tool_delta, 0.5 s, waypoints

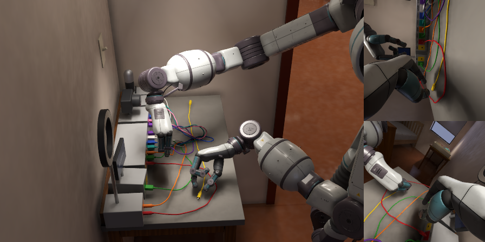R -93 952 1200, 1 100 0, 12 0 -99, 7, tips 22 38 153, 24 77 155, 9 54 93. L 29 1041 1105, -35 59 -73, 94 17 -31, 7, tips 21 -38 153, 24 -77 155, 8 -54 93. Base. Camera 1084, -2 57 82, 100 4 0

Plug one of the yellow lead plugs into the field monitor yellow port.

R499500498500500500501t500500500i500500500m500500500 L526503516501492500499t500500500i499500500m500500500 B500500500
